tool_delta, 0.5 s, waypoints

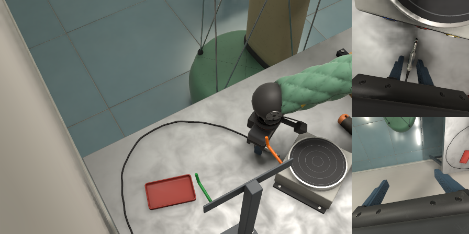R -210 565 1024, 0 100 0, 53 0 -85, 110. L 167 1098 612, 0 100 0, -55 0 -83, 32. Camera 1113, -5 84 54, 100 6 0

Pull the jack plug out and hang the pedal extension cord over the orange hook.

R500500500500500500500 L500500470500500494500
